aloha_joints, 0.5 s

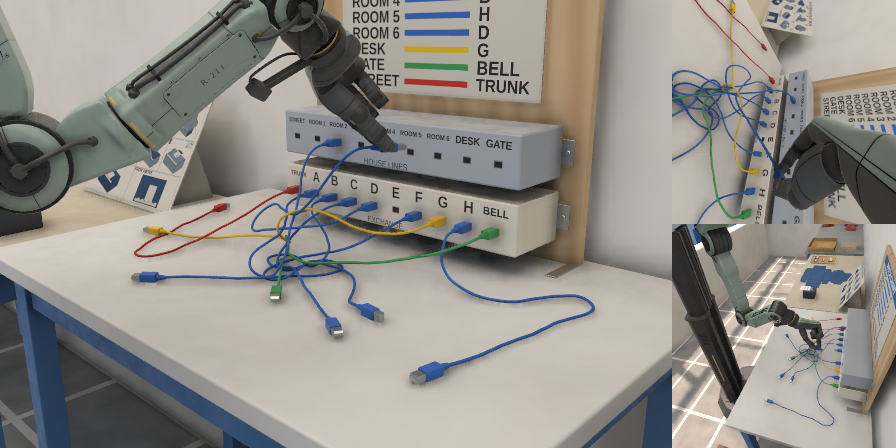R joints 51 9 118 31 -84 -88, 500 -364 209, 32 -57 -76, 85 52 -3, 1, tips 18 43 148, 21 71 151, 8 54 76, -14 52 68. Torso joints 757. Base. Camera -422 -690 366, 88 38 -27, 39 -92 -2
[0.892, 0.158, 2.053, 0.537, -1.467, -1.539, 0.01, 0.018, 0.043, 0.148, 0.021, 0.071, 0.151, 0.008, 0.054, 0.076, -0.014, 0.052, 0.068, 0.757, 0.000, 0.000, 0.000]

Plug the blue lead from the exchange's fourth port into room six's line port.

[0.973, 0.447, 1.626, 0.879, -1.653, -2.051, 0.00, 0.021, 0.057, 0.143, 0.024, 0.055, 0.144, 0.008, 0.053, 0.076, -0.014, 0.051, 0.068, 0.757, 0.000, 0.000, 0.000]
